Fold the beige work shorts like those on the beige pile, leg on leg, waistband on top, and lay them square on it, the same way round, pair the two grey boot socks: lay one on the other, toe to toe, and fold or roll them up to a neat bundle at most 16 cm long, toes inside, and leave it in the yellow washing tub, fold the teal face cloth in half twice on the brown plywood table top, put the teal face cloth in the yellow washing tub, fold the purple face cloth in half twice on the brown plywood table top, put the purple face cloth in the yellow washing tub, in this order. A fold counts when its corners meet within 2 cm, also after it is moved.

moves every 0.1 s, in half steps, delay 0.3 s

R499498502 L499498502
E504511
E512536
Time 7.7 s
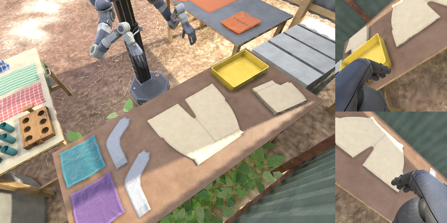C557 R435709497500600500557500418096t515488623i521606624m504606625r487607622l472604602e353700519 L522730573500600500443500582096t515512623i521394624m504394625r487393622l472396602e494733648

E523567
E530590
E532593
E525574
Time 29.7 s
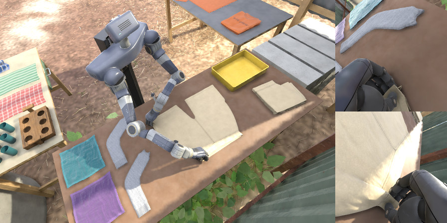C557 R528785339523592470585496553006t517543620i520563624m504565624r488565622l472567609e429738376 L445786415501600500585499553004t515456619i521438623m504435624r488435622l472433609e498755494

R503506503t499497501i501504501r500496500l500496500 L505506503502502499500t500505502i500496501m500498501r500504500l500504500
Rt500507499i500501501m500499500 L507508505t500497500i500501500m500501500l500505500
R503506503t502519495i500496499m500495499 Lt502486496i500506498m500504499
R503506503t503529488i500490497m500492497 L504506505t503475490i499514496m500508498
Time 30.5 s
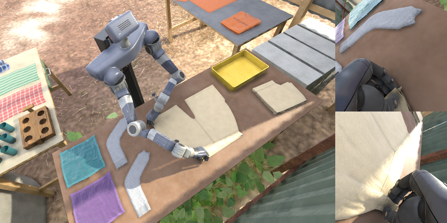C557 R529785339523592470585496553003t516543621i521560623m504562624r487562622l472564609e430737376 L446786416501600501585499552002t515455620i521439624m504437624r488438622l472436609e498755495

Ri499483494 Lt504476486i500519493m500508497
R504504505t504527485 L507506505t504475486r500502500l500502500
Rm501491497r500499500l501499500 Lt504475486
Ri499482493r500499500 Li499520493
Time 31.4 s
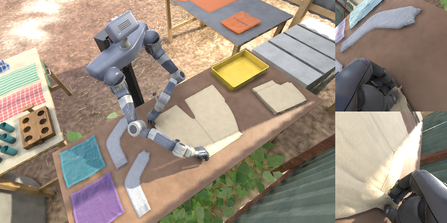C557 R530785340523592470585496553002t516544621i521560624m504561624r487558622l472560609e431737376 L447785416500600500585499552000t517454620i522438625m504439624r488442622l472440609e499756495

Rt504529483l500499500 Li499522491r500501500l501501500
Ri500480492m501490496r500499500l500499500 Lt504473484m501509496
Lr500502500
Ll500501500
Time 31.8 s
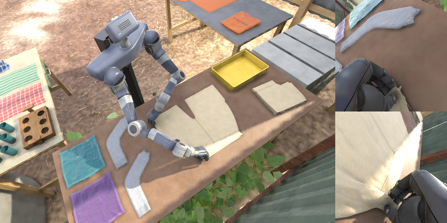C557 R530785340523592470585496553002t516544621i520560625m504560624r487557622l472559609e431737376 L447785417501600501585499552000t516453621i521438625m504440624r488443622l472441609e499756496

Rt503530483 Li495521492
hold
Rl500499500 L500506503
Rm500489496r500499500 Li498522491m500509496
hold
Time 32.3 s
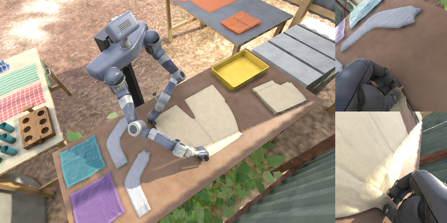C557 R530784340523592470585496552001t517544621i523560625m504560624r487556622l472558609e431737376 L448785417501600501585499552000t517454621i524439625m505440624r488444622l473443609e499756496

Lt504472484
Ri497479491
hold
R500504503 L501502502m500510496l500501500
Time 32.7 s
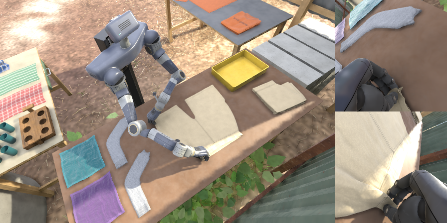C557 R530784340523592470585496552001t517544622i523560625m504560625r487555622l472557609e431737376 L448785417501600501585499552000t517454621i522439625m504441624r488445622l473443609e499756495

L503498503
R501498502 L504488505t504472483i498523490r500501500
R501494504 L507476505
R502488506 L509464508
R502482506 L511458509i493518492m501511495r500502500l500501500
R504480505 L513454510i492516493
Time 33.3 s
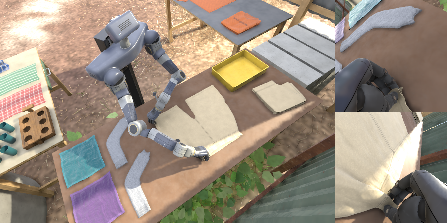C557 R530784340523593470585496553001t517544622i521560625m504560625r487555622l472557609e431737376 L448783417501600501585498552000t516452621i526441625m504441625r488445622l472444609e500755495

R505480506t504530482 L516452513
R505480509 L520454514
R505480509 L523456515t506475485i495518492
R505482506 L521456516m501512495
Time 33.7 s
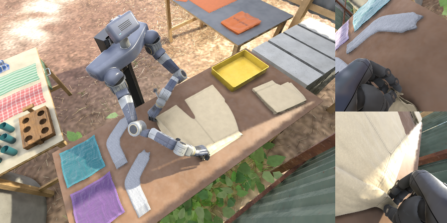C557 R531781340523593470585496553001t517544622i521561625m504559625r487555622l472557609e431736376 L451774419501600501585498552000t514450620i526444624m504440625r488446622l472444609e502752494

R506482508 L524456516
R506482508 L527458519l500501500
R508482509 L527460519498500501500t506474484e521482509
R508482509 L528462521
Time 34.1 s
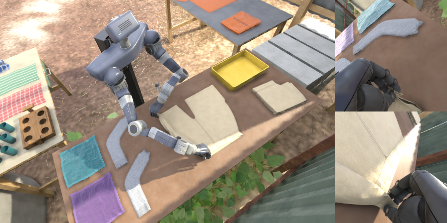C557 R532778341523593470585496553001t517544622i521561625m504559625r487555622l472557609e432734375 L456766421501600501585499552000t514450620i526444625m504440625r488446622l472445609e505749495

R508482509 L529464522
R508482509 L529466522500498503500
R508484509498500501500 L529468522498498504500
R509486511496500501500 L532470525498498504500
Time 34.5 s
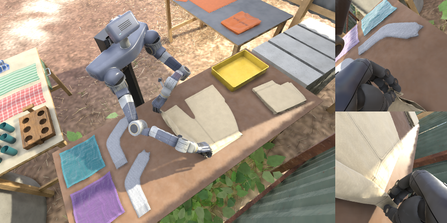C557 R534774343523593470585496553001t517544622i521561625m504559625r487555622l472557609e433732375 L463756425501600500585499552000t514449620i527444625m504440626r488446622l472446609e510745497

R509486511 L535472526498498504500
R510484512496500501500 L535472526498498504500
R510486512496502501500 L536472527498498504500
R509486511496502501500 L536476527498498504500
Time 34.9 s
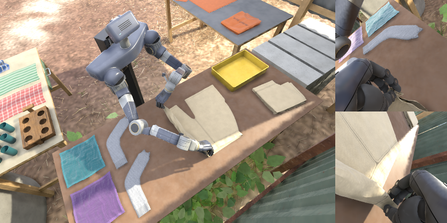C557 R536771344522592468585498553001t517544622i521561625m504559625r487555622l472557609e435731375 L470749430498600499584502554000t514449620i527444625m504440626r488446622l472446609e512744501

R508488509496500501500 L533480527497498503500
R508490509 L527482522497500503500
R506494510497500500500 L520486517500500503500
R504494507 L513492512
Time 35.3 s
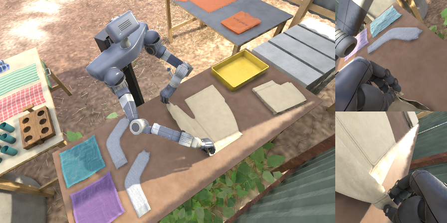C557 R539768346521591465585500552001t517544622i521561625m504559625r487555622l472557609e436729375 L478744435494600497583506555000t514449620i527444625m504440626r488446622l472446609e515744506

L508496509500500500500
hold
hold
hold
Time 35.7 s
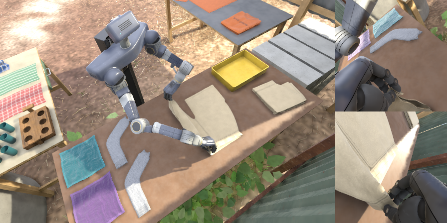C557 R540767347521591464585501552001t517544622i521561625m504559625r487555622l472557609e437729376 L482742438493600497583508555000t514449620i527444625m504440626r488446622l472446609e515744508

hold
hold
hold
hold
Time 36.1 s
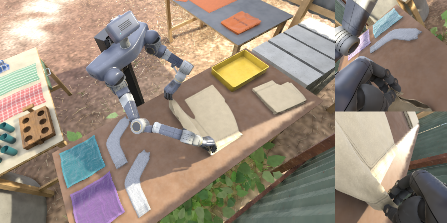C557 R540767347521591464585501552001t517544622i521561625m504559625r487555622l472557609e437729376 L482742438493600496583508555000t514449620i527444625m504440626r488446622l472446609e516744508

B501501500
B504508500
B510519500
B517532500
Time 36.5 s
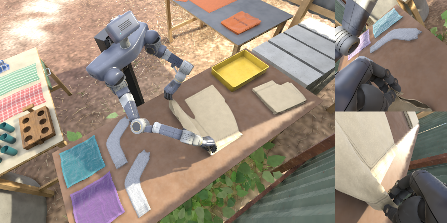C557 R540767347521591464585501552001t517544622i521561625m504559625r487555622l472557609e437729376 L482742438493600497583508555000t514449620i527444625m504440626r488446622l472446609e516744508

B523542500
R505500506 B527549500
B529552500
B528551500
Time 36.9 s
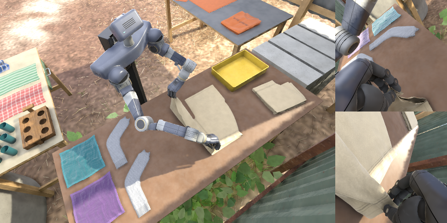C557 R549767353522591464585500552001t517544622i521561625m504559625r487555622l472557609e444729380 L491741444493600497583507555000t514449620i527444625m504440626r488446622l472446609e523744512

B525547500
B521540500
B517530500
B510518500
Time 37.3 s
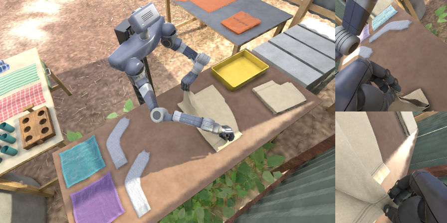C557 R572767366521591464585501552001t517544622i521561625m504559625r487555622l472557609e466729393 L514742458493600496583508555000t514449620i527444625m504440626r488446622l472446609e545744525

hold
hold
hold
hold
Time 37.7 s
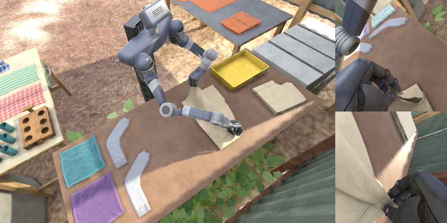C557 R584767373521591464585501552001t517544622i521561625m504559625r487555622l472557609e479729401 L526742465493600496583508555000t514449620i527444625m504440626r488446622l472446609e558744533

hold
hold
hold
hold
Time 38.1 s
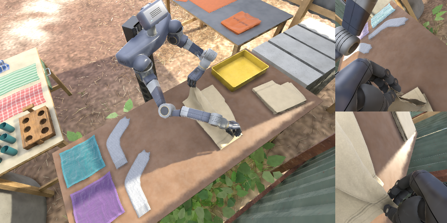C557 R582767372521591464585500552001t517544622i521561625m504559625r487555622l472557609e479729401 L524742464493600497583508555000t514449620i527444625m504440626r488446622l472446609e558744533

hold
hold
hold
hold
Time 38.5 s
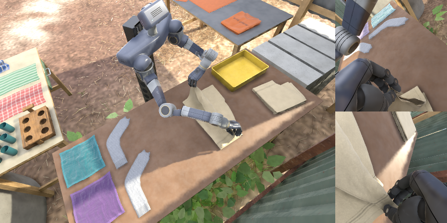C557 R582767373521591464585501552001t517544622i521561625m504559625r487555622l472557609e479729401 L524742464493600497583508555000t514449620i527444625m504440626r488446622l472446609e558744533

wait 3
L501498504
R500498503 L506498508498500501500e509494513
R502500506498500501500 L513500512e512492524
R504500507497500503500 L520500517497500503500e511496528
R505500506496500501500 L527500522497500505500e505504530
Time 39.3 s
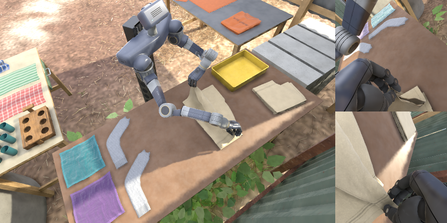C557 R582767373521591464585501552001t517544622i521561625m504559625r487555622l472557609e479729401 L525742464493600496583508555000t514449620i527444625m504440626r488446622l472446609e559743534

R505502506496500501500 L530502527495500507500e507502536
R506504508495500504500 L533502527495500507500e509498545
R506504508495500504500 L536504527495500507500e505500540
R506504508494500502500 L536508527497500505500e499508533
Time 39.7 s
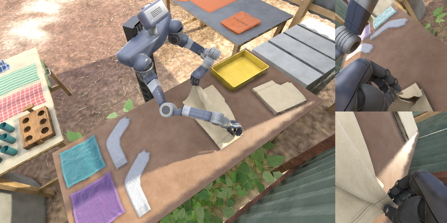C557 R584768373520590462585503552001t517544622i521561625m504559625r487555622l472557609e480729402 L531742468489599494583512555000t514449620i527444625m504440626r488446622l472446609e560743541

R506506508494500502500 L533514527498500504500e500506534
R506506508494500502500 L534522524498500504500e502500540
R508506506494500502500 L534528524497500505500e497506537
R506506508495500504500 L532532522
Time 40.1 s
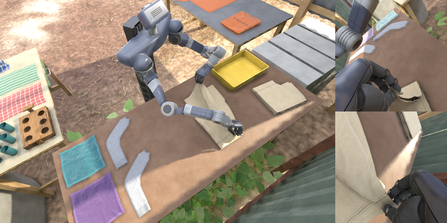C557 R585769374518589459585507552001t517544622i521561625m504559625r487555622l472557609e482728403 L538744473485598491582517554000t514449620i527444625m504440626r488446622l472446609e561744548

R505506506495500504500 L531536521498500504500
R505508506494500502500 L530536519497500505500
R505508506 L530536519
R505508506497498503500 L528536518497500503500
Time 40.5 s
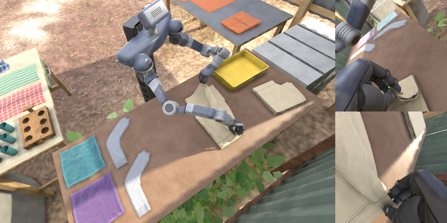C557 R587771376516588455585511552001t517544622i521561625m504559625r487555622l472557609e485727404 L546751478481598489581522554000t514449620i527444625m504440626r488446622l472446609e559747556

R505508506495498504500 L527536516497500505500
R505508506495500504500 L527536516497500505500
R504508505495500504500 L526536518497500505500
R504510505495500504500 L524538516497500505500
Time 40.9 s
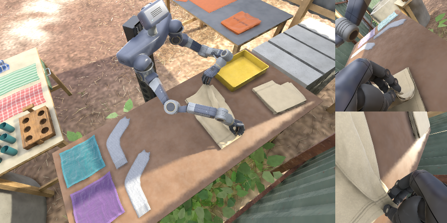C557 R589773376514587453584514552001t517544622i521561625m504559625r487555622l472557609e486727405 L552758481478597487581525553000t514449620i527444625m504440626r488446622l472446609e557750559

R505510506495500504500 L523540515497500505500
R504510505495500504500 L523540515497500505500e494506508
R504510505495500504500 L520540514497500505500e495504507
R504510505495500504500 L518538511497500505500e495504504
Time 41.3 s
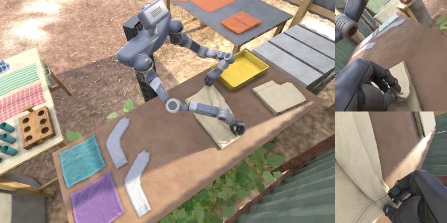C557 R590776377511586450584519551001t517544622i521561625m504559625r487555622l472557609e490726408 L558768485473595484579531552000t514449620i527444625m504440626r488446622l472446609e553754561

R503508503 L515536511497500503500
R503508503497500503500 L512528508497498503500
R500506503 L508522506
R500502503 L505514506498500501500
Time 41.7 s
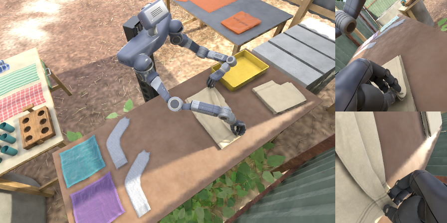C557 R592778378509585448583522551001t517544622i521561625m504559625r487555622l472557609e492726409 L562776487470593482578536552000t514449620i527444625m504440626r488446622l472446609e552754563

R498502501498500501500 L503508503
hold
L498500501
hold
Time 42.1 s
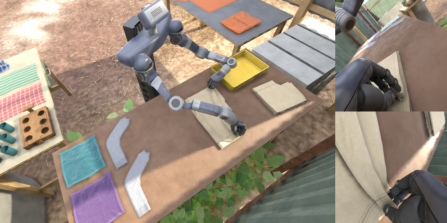C557 R592780378508584447583524550001t517544622i521561625m504559625r487555622l472557609e494726411 L564781488468593480577538551000t514449620i527444625m504439626r488445623l472446609e551756563

hold
hold
hold
L497498500
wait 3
R496496501 L494494500
R494492500500500497500 L489488496502500499500
R490488498502500496500 L481480493
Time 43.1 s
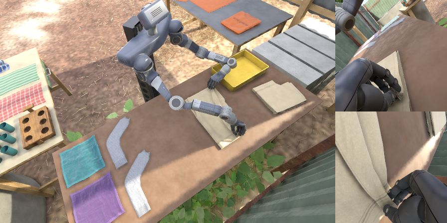C557 R592780378508584446583525550001t517544622i521561625m504559625r487555622l472557609e494726411 L564781488468593480577537551000t514449620i527444625m504439626r488446623l472446609e551756563

R486486496503500497500 L472470489503500497500
R484482493505500496500 L464460483503500495500
R481478493506500495500 L459452480505500493500
R478476490506500495500 L456446477505500493500
